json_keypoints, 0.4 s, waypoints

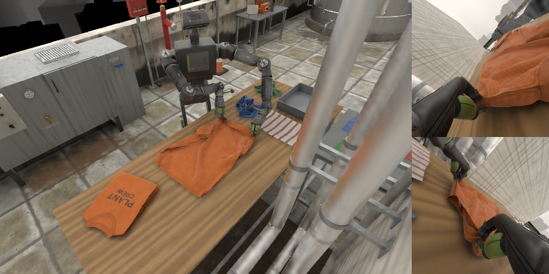R 341 112 48, 27 -15 -95, 95 -12 29, 0, tips 15 45 122, 22 60 125, 4 60 125, -13 54 121, -28 56 109. L 592 265 46, 39 -28 -88, -52 72 -46, 0, tips 13 -40 125, 21 -50 125, 5 -51 126, -12 -47 122, -28 -49 109. Base. Camera 1653 -275 1113, -72 14 -68, 23 97 -4
{"right": {"points": [308.4, 129.1, 162.2, 331.5, 112.7, 45.1, 350.6, 110.3, 50.9], "thumb": [14.5, 44.7, 121.8], "index": [21.6, 60.0, 125.2], "middle": [4.4, 59.5, 124.8], "ring": [-12.7, 54.0, 121.4], "little": [-27.9, 55.9, 108.9]}, "left": {"points": [545.5, 298.4, 151.4, 587.0, 272.1, 41.4, 597.4, 257.8, 50.6], "thumb": [12.9, -40.2, 124.8], "index": [21.0, -49.6, 125.4], "middle": [5.1, -51.2, 125.8], "ring": [-12.3, -46.9, 121.9], "little": [-27.6, -48.8, 109.4]}, "base": [0.0, 0.0, 0.000]}

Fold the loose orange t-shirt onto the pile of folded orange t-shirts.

{"right": {"points": [298.2, 143.2, 145.1, 321.7, 126.8, 28.1, 340.6, 124.4, 34.0], "thumb": [18.2, 66.7, 110.6], "index": [20.2, 43.3, 118.5], "middle": [4.7, 50.9, 121.0], "ring": [-12.7, 54.9, 121.4], "little": [-27.9, 55.8, 108.9]}, "left": {"points": [535.9, 313.4, 133.9, 577.6, 286.5, 24.2, 588.1, 272.3, 33.5], "thumb": [18.5, -73.7, 108.5], "index": [19.0, -30.8, 116.8], "middle": [4.6, -41.4, 120.8], "ring": [-12.3, -47.2, 121.9]}, "base": [-0.1, 0.2, 0.000]}
